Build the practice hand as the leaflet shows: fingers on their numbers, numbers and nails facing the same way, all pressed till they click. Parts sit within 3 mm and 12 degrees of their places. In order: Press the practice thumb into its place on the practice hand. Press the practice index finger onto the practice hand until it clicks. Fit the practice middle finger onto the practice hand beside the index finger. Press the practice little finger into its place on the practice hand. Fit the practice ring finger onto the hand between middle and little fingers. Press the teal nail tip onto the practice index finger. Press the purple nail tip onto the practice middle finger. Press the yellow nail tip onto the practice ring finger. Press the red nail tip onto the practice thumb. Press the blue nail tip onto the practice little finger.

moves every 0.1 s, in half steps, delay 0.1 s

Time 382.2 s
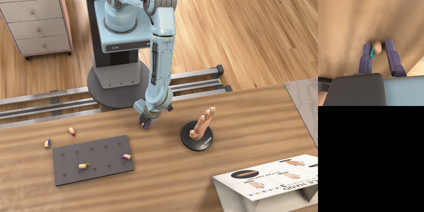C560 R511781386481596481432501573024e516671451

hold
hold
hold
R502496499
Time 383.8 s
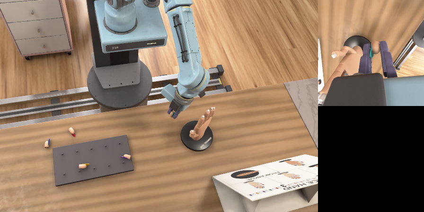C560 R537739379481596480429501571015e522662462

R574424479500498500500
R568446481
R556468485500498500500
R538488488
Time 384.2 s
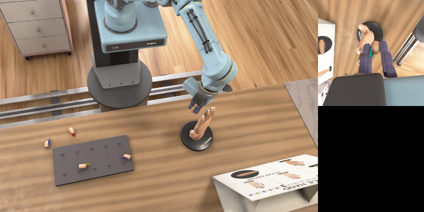C560 R553723375481596480428501570015e527669459

R519502492
R506504495
hold
hold
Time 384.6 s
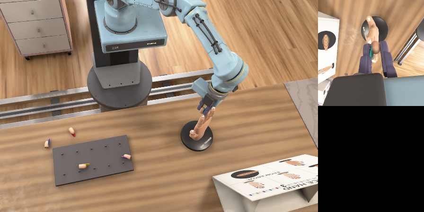C560 R559721373482596480428501569015e530675456

hold
R485504503
R467508509
R444518515
R428534520501502502500
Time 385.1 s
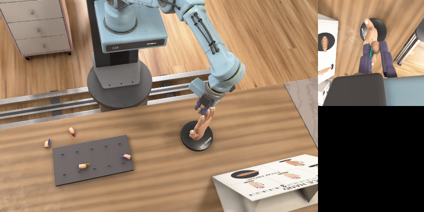C560 R555722374482596480428501569015e528672458

R416554523
R411572524501502502500
R413584523
R418590522500504500500
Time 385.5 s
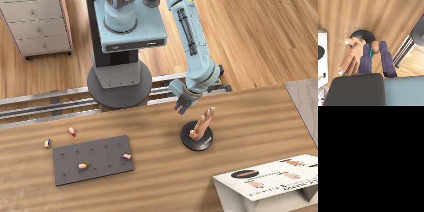C560 R538733379481596480429500570015e521661463

R425596522500504500500
R428602520501504502500
R438604517e485522469
R446606514
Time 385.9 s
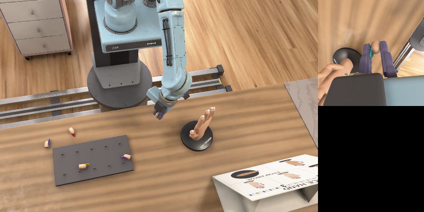C560 R521754383480596481430500572015e517661461

R461592511500502500500
R474580509
R486552505
R494528502
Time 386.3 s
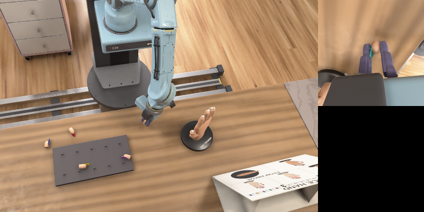C560 R511775386479596482431499573015e516668453

R498510501
hold
R500500500
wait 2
R500502500503500500500
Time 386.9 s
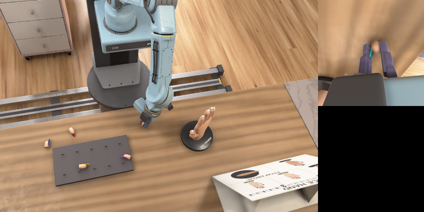C560 R511779386479596482431499573015e516670452

R500506500504500499500
R500508500
R500510500
R500510500
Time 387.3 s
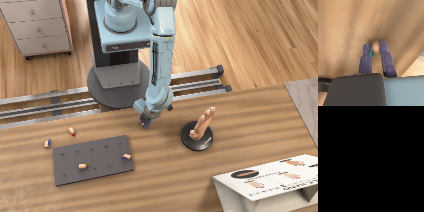C560 R511780386480596483431498573015e516671451

R500508500
R500500500
hold
hold
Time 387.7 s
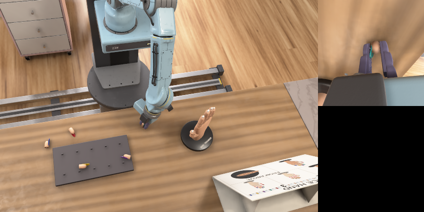C560 R511781386479596483431498573015e516671451

hold
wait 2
R500500500500500500510
R500500500500500500509
hold
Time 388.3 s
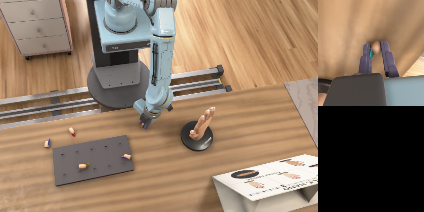C560 R511781386479596483431498573022e516671451

hold
R500500497
R504500495
R505496496
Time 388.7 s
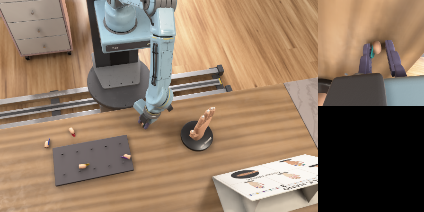C560 R511781386480596483431498573024e516672451

R503488498
R500474500
R500456500
R500450500
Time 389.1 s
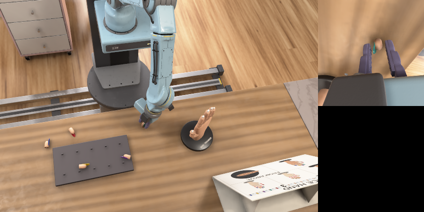C560 R511777386479596484431498573024e516670452

R498458501497500500500
R498478501496498498500
R498496501
R498508501
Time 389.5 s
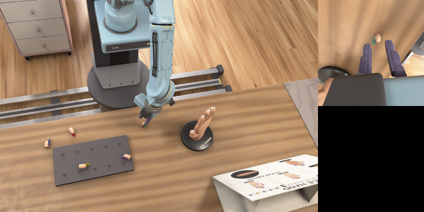C560 R511769386481596481431500572024e514665455

R500508500499500498500
hold
R500500500500500500500
R500500500
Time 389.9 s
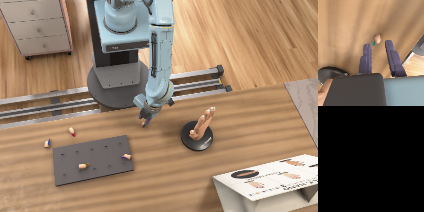C560 R511770386481596481431501572024e514665455

R500502500
R500506500
R502516499
R502530499
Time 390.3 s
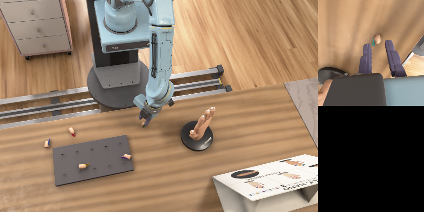C560 R511771386481596481431501572024e514665455

R502538499500502500500
R500536500
R498528501
R498518501
